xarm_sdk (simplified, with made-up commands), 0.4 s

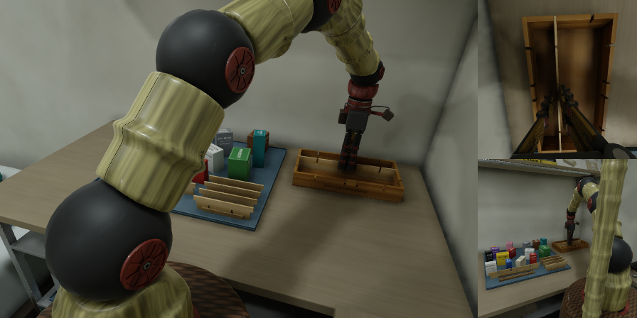R 645 -420 47, -1 1 -100, -98 18 1, 11. Base. Camera -209 -159 515, 87 7 -49, 9 -100 1
arm.set_servo_cartesian([644.9, -419.9, 47.0, 179.5, 0.6, -100.6])
arm.set_gripper_position(72)
base.move(0.0, 0.0, 0.0)

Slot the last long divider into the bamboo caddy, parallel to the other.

arm.set_servo_cartesian([643.3, -418.8, 49.0, 179.8, 0.5, -100.6])
arm.set_gripper_position(84)
base.move(0.1, 0.0, 0.0)
